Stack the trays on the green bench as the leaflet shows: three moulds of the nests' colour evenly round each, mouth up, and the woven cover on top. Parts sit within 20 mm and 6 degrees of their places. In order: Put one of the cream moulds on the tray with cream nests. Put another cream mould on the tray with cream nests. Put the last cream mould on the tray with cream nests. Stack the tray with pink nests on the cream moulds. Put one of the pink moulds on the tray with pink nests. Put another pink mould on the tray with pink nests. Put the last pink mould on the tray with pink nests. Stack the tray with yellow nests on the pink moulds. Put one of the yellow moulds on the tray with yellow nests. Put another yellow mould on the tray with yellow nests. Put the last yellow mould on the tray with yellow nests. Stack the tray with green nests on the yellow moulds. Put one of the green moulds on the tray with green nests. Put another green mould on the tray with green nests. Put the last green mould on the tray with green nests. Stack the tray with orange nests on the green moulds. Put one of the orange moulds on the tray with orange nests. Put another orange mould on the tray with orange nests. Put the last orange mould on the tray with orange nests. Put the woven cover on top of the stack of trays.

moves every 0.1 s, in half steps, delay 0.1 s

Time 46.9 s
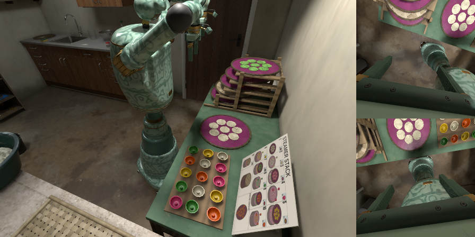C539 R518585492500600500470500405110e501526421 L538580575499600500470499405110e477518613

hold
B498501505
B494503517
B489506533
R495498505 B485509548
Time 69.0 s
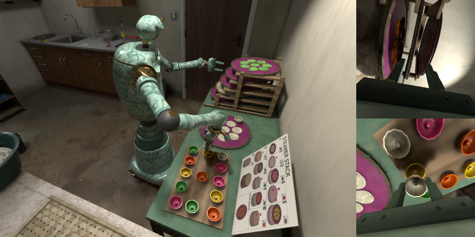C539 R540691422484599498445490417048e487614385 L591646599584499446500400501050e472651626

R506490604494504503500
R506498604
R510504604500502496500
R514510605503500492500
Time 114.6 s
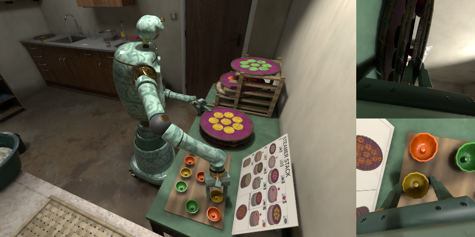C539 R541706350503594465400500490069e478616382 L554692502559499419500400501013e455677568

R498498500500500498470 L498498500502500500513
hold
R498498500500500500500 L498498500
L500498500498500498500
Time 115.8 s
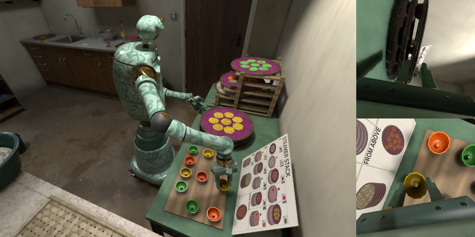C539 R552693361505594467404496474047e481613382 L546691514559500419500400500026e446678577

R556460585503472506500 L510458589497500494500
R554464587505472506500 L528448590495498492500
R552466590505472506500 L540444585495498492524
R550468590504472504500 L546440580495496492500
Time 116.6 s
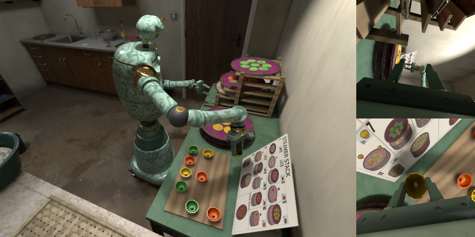C539 R574678399510596475423492437047e499613392 L558671549562490422492401506050e452674597

R547478594504476502500 L547432574494486501500
R545482598504476500500 L551432572496484504500
R543484598504476500500 L555434571499484506500
R543488600504476500500e547490556 L557436569501484506500
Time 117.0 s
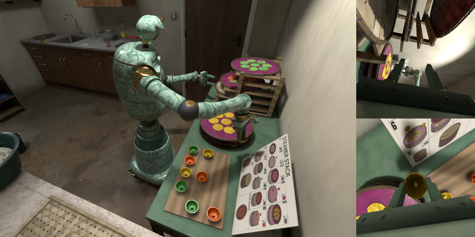C539 R584673420513597480436492423047e510612402 L568657565568488428492401509050e459670605

R541494601502476498500 L559436569503484506500
R539498601502476496500 L563436569505482508500
R535502601501478494500 L562438567507478507500
R534508603501478494500e534498565 L562440563507476505500
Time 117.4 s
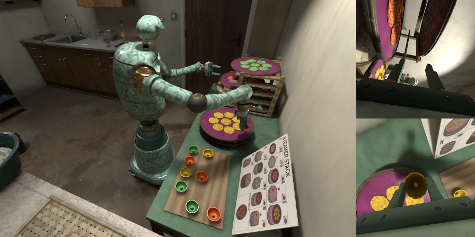C539 R593672442517597484451494413047e520611415 L582643580577493436496400507050e469661616

R532512604501478494500 L560444559507478505500
R528516604501478492500 L550456546507482505500
R524520604501476492500 L537470531506486503500
R522522604501476490500 L519486512
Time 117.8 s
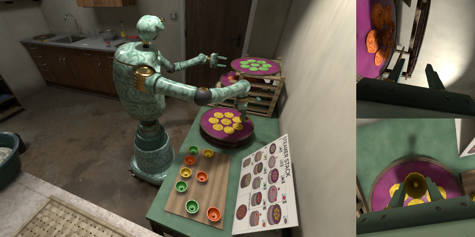C539 R600674464523596488466497406047e526612430 L595632592586499448499400501050e478651623

R519524603501476490500
R515528601501476492500 L498500500500498500500
R513530595503478492500
R511530573503482492500
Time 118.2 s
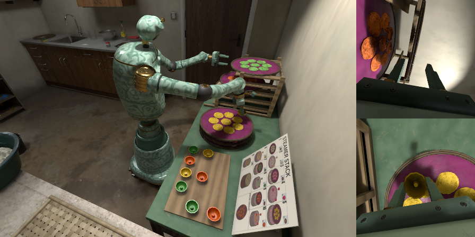C539 R604680486531595493483498402047e529616447 L597630594587500451500400500050e480649623

R506528548501488494500
R502516524500494498500
hold
hold
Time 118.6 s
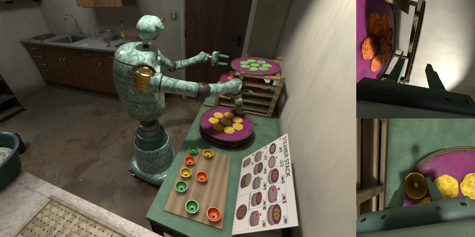C539 R606685498535594497492500400047e529619457 L597630594587500451500400500050e479649623

hold
hold
hold
R500500498 L500500500
hold
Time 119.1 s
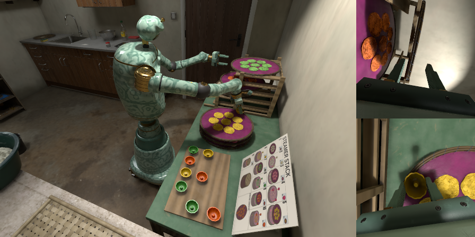C539 R606685498535594497492500400047e529619457 L597630594587500451500400500050e479649623

hold
hold
R498508496
R497518494
R500518496
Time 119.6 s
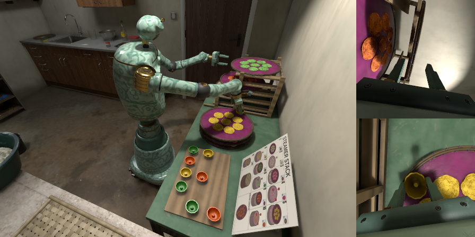C539 R605687498534594497492500400047e529620457 L597630594587500451500400500050e480649623

R500512500500500500523
hold
hold
hold
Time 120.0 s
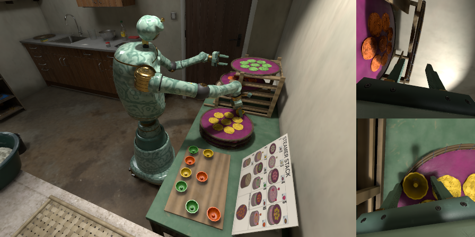C539 R606689497534594497492500400070e528621458 L597630594587500451500400500050e480649623

R500496500
R500478500
R498456498502500500500
R489446487506502503500
R477448472511506507500
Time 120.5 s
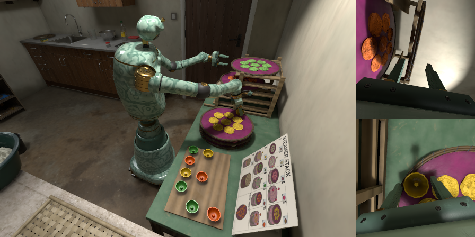C539 R606684497535594497492500400070e529619456 L597630594587500451500400500050e480649623

R465452451515514515500
R454460434518520520500
R448480420518522524500
R446502413514524525500
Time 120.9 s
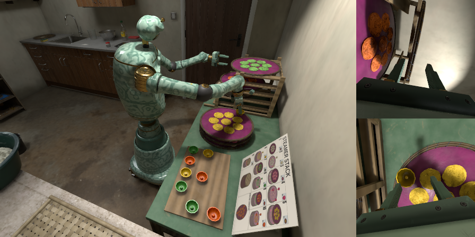C539 R599674488526596504483509402070e529614439 L597630594587500451500400500050e480649623

R443518409512524523500
R443526409510522521500
R439530409506522520500
R438530411505522516500
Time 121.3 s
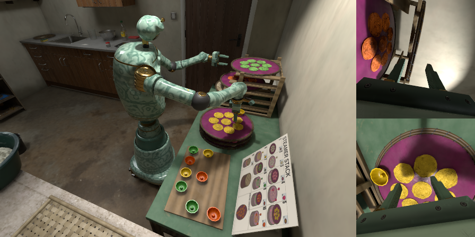C539 R588677469512599510465514407070e522615421 L597630594587500451500400500050e480649623

R436526414505520514500
R434522414503518512500
R430518416503518508500
R426514418503518506500
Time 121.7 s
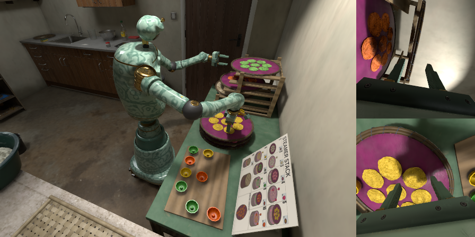C539 R575683450504599512450512414070e511616405 L597630593587500451500400500050e480649623

R425508423502518504500
R423502425502516500500
R421498425502514498500
R419496427502514500500
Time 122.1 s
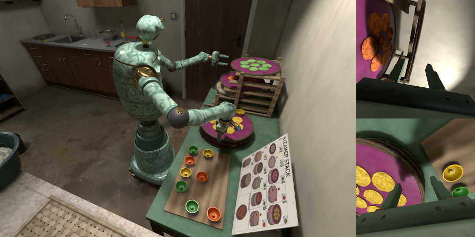C539 R559685433504599513439513422070e495614390 L597630593587500451500400500050e480649623

R419494429502514498500
R419492431502514498500
R419492431502512498500
R417494431502512498500
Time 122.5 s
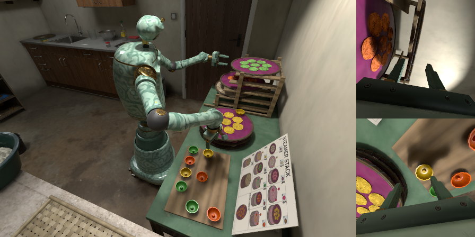C539 R542684417508599514432516429070e475607379 L597630593587500451500400500050e480649623

R415496431502512498500
R416500433500512500500
R417510431496510502500
R419520431495508507500 L500500500
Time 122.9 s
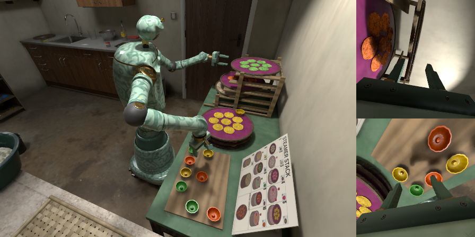C539 R524684402511598514426517435070e456596376 L597630593587500451500400500050e480649623

R426536435491508513500
R436550442490508519500
R456552456490504517500
R476546474491502513500
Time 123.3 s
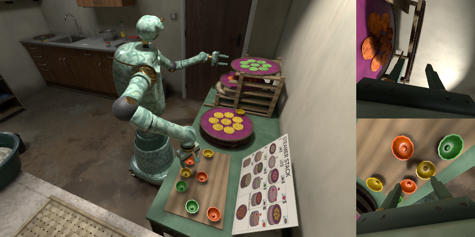C539 R509691388503600508421507439070e450591377 L597630593587500451500400500050e480649623

R491526489
R498508498
R498500500500500502500
hold
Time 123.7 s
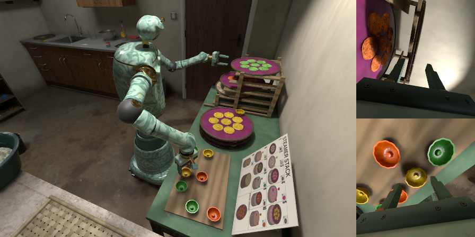C539 R506698385498600504420501440070e453593376 L597630593587500451500400500050e480649623

hold
hold
hold
R500498502
R502498502
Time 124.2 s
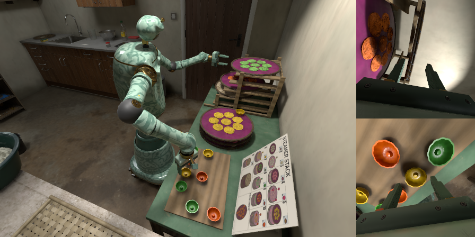C539 R505698385497600504420500440070e453594376 L597630593587500451500400500050e480649623

hold
hold
hold
R498514498
R498530496
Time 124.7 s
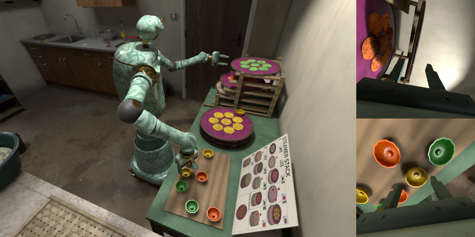C539 R506698385497600504420500440070e453594376 L597630593587500451500400500050e480649623

R498536496
R498532498
R498522498
R498512500
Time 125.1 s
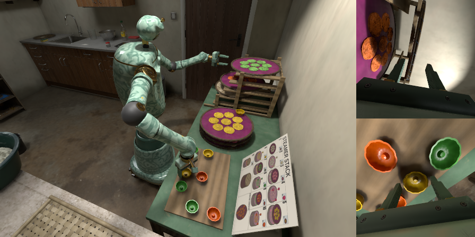C539 R506705385497600505420500440070e456597376 L597630593587500451500400500050e480649623

hold
hold
hold
R500500500500500498470
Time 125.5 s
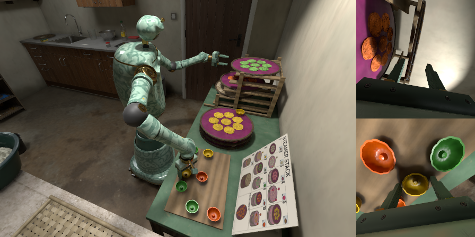C539 R505706385497600505420500440070e457598376 L597630593587500451500400500050e480649623

hold
hold
hold
R498488498500500500490
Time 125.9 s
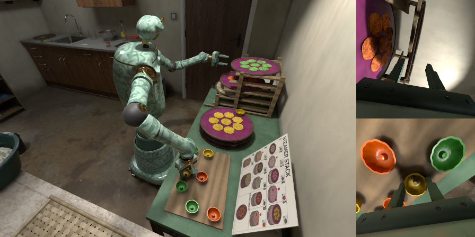C539 R505706385498600504420501440048e457598376 L597630593587500451500400500050e480649623

R496468498500500500490
R491440495500500500490
R485418489e442458503
R479408494502500498500
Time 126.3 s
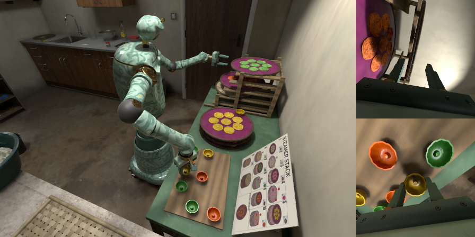C539 R504697383498600504420501440047e453593376 L597630593587500451500400500050e480649623

R480412506504500498500
R497424528502498500500
R519440558500498502500
R535458579498496504500
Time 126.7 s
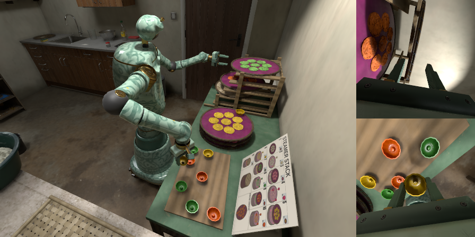C539 R502679387499600505421502439047e442585378 L597630593587500451500400500050e479649623

R544472588498496504500
R551482592498498504500
R553486592496498504500
R553490592496496504500
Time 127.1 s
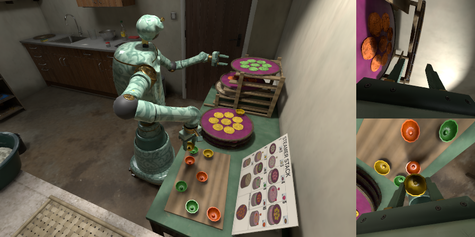C539 R512673406496600503422499438047e450589377 L597630593587500451500400500050e479649623

R553492592498496504500
R552494590498498504500
R552496586498498504500
R552496586498498504500e598560535
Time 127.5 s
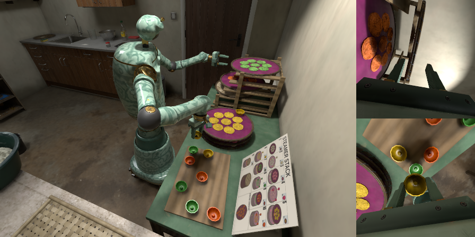C539 R523672425492600501423494436047e469603378 L597630593587500452500400500050e480649623

R550498588498496504500e599550545
R552500590498496502500e597542553
R551502594500496502500
R547506596502496502500
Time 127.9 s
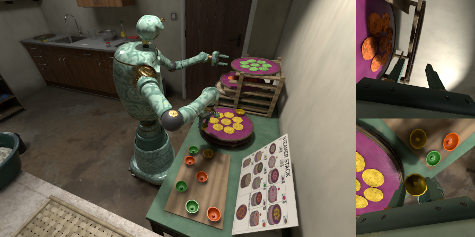C539 R534671445489599499425491434047e490615387 L597630593587500452500400500050e480649623

R541514599504496500500
R529524600508498495500
R515534601509502491500
R507538600507504489500
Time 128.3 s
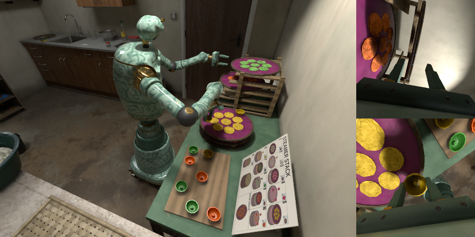C539 R542675466489599502426493433047e507622402 L597630594587500452500400500050e480649623

R507536598503506490500
R506534584501506490500
R504534560499504492500e518518545
R501526534
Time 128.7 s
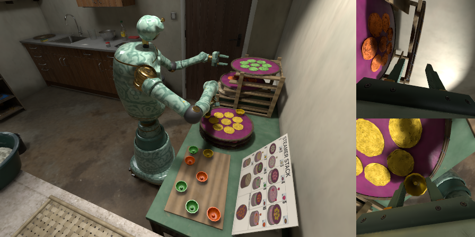C539 R543683486496600504424499436047e514629416 L597630594587500451500400500050e480649623

R501512512502502498500
hold
hold
hold
